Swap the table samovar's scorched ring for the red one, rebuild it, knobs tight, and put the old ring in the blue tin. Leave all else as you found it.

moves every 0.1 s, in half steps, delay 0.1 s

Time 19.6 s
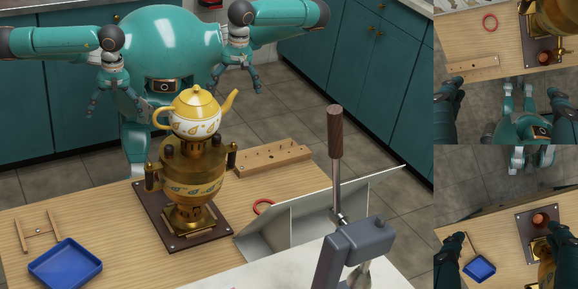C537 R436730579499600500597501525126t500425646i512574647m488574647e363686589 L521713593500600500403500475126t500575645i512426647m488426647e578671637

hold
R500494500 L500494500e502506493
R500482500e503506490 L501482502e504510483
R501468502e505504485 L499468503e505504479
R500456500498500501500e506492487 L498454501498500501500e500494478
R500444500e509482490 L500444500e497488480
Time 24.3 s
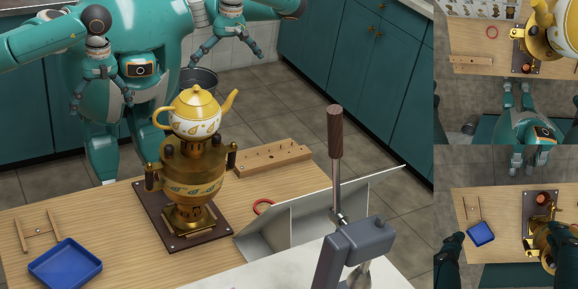C537 R434702545499600500588501547126t500425646i512574647m488574647e365672538 L513685579500600500411500453126t500602626i512398629m488398629e558659628

hold
hold
hold
hold
hold
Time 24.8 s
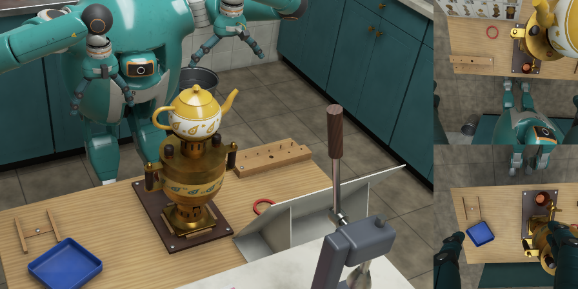C537 R434702546499600500588501547126t500425646i512574647m488574647e366672538 L513685579500600500411500454126t500602626i512398629m488398629e558659628

R497482486e495484504 L500496496496508501500t500496504i500505503m500505503e498490507
R493464469e489466511 L500492489493516503500t500488510i500513508m500513508e500482513
R490446455e487448518 L500488483489524504500t500488510i500513508m500513508e502478516
R489440448499502498500e488444519 L500488478487530505500t500497503i500501501m500501501e502482516
R491446454499502498500e494452517 L502486478484534504500t500493504i500506503m500506503e503478518
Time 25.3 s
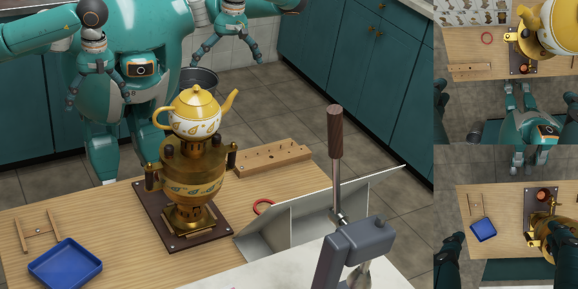C537 R432693538499600500589501547126t500425646i512574647m488574647e364665540 L513683576498600494406496467126t500592634i512410636m488410636e558657630

R493464469e499468513 L502488478486534503500t500497502i500504502m500504502e503486514
R496478482e501478508 L502484476485534506500t500492505i500509505m500509505e505496507
Re501494502 L502486476485534506500t500485508i500513507m500513507
L502486476485532506500t500475510i500520508m500520508
L502486476485532506500t500501500i500499500m500499500
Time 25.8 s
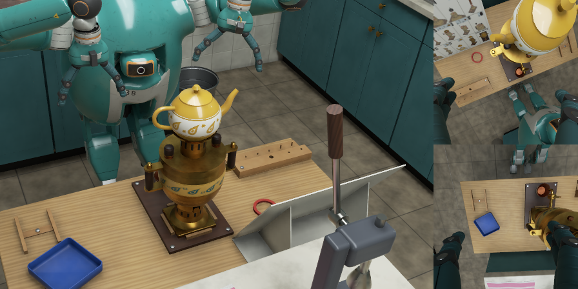C537 R431687532500600500589500546126t500425646i512574647m488574647e363658542 L514680569490598483401489499126t500581641i512419641m488419641e559654633

L502486476484534504500t500511495i500491496m500491496
L500486478484534504500
L502486478487534505500
L502486476487534505500
L501486474485532506500
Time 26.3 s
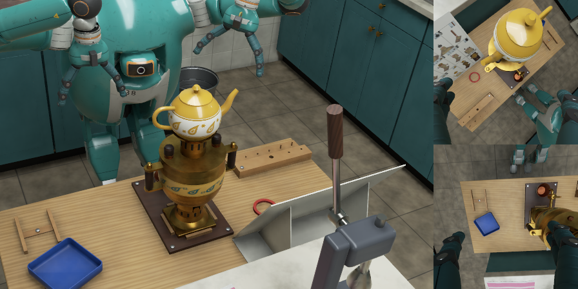C537 R431687532500600500589500546126t500425646i512574647m488574647e363658542 L514676563479594475406487532126t500588638i512414639m488414639e560658632

L502488476485532506500
L502486476484534504500
L502486476484534504500
L502486476485532506500
L502488476487532505500
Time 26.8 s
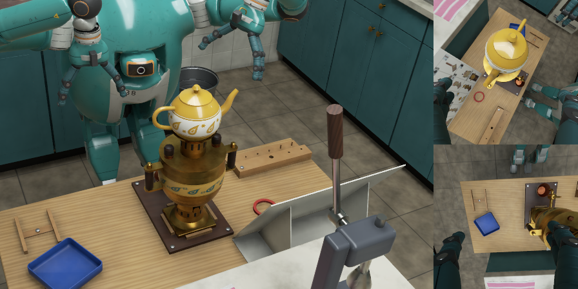C537 R431687532500600500589500546126t500425646i512574647m488574647e363658542 L514672556466589471422490561126t500588637i512413639m488413639e559661629

L504486475487534505500
L504486475485534506500
L502488476484532504500
L502488476486530503500
L501490480489524504500
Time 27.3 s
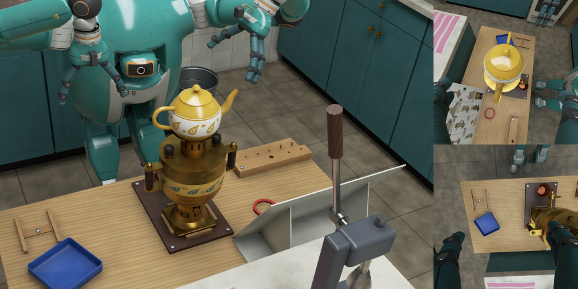C537 R431687532500600500589500546126t500425646i512574647m488574647e363658542 L514668549453584473445497583126t500588637i512413639m488413639e557663623

L500492487493518503500
hold
hold
L500500500
hold
L499504498
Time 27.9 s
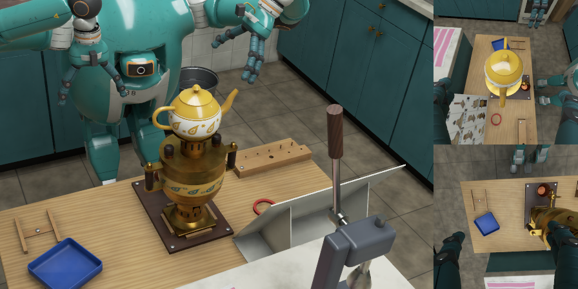C537 R431687532500600500589500546126t500425646i512574647m488574647e363658542 L514667547449582474454500589126t500588637i512413639m488413639e554664620

L486524492
L473546485e506522500
L461568476498500501500
L458576473498498501500
L457572476
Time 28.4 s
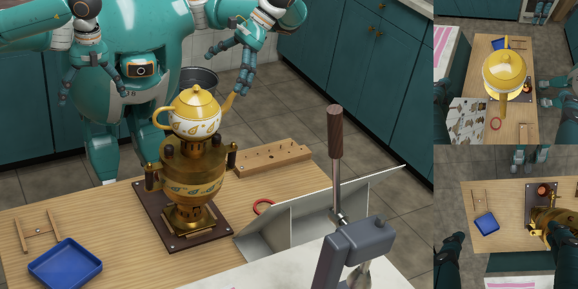C537 R431687532500600500589500546126t500425646i512574647m488574647e363658542 L509676544449582474454500589126t500588637i512413639m488413639e555668619

L460566479
L463562480
L465560481
L468552482
L474542486
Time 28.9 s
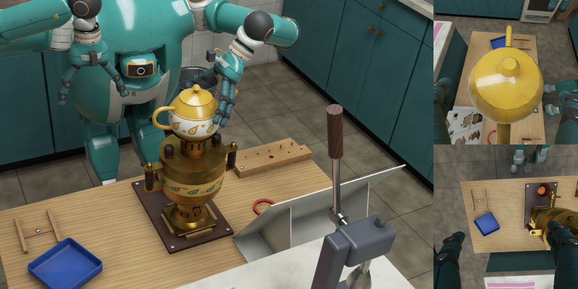C537 R431687532500600500589500546126t500425646i512574647m488574647e363658542 L498694538449582473454500589126t500588637i512413639m488413639e554678615

L485524493
L495510498
hold
hold
Lt500495503i500504503m500504503
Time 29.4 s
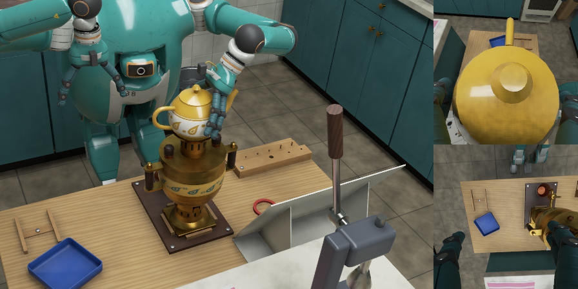C537 R431687532500600500589500546126t500425646i512574647m488574647e363658542 L495700536449582473454500589126t500588637i512413639m488413639e553681614

Lt500495504i500505504m500505504
Li500506504m500506504
Lt500496503i500507504m500507504
Lt500500499i500507504m500507504
Li500506503m500506503
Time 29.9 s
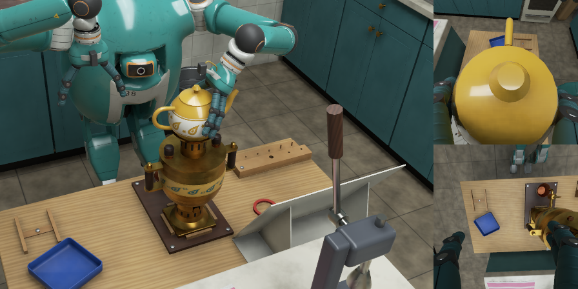C537 R431687532500600500589500546126t500425646i512574647m488574647e363658542 L495700536449582473454500589126t500584641i512420643m488420643e553681614

Li500506503m500506503
Li500506502m500506502
Lt500501500
Li500506501m500502501
Lt500495503i500504502m500504502
Lt500484507i500512504m500513504
Lt500473509i500521505m500523505
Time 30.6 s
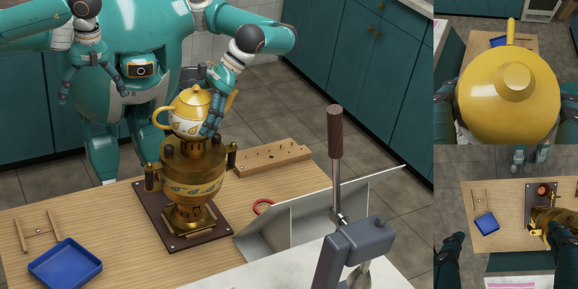C537 R431687532500600500589500546126t500425646i512574647m488574647e363658542 L495700536449582473454500589126t500585640i512430647m488427647e553681614

Lt500474508i500524505m500524505
Lt500470509i500529502m500528502
Li500528502m500527502
Lm500527502
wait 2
L500476500
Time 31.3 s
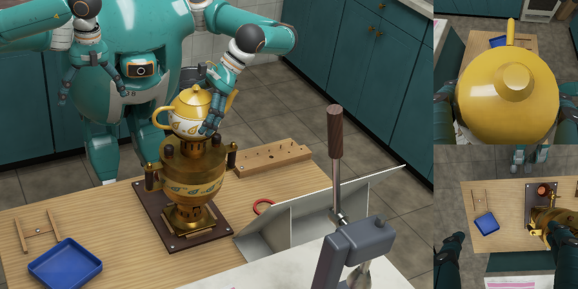C537 R431687532500600500589500546126t500425646i512574647m488574647e363658542 L495700536449582474454500589126t500576644i512434647m488433647e553681614

L505454502
L525446514498494501500t500474507i500528503m500528503
L554460529497488499500
L580478543499482498500
L594490550500480500500
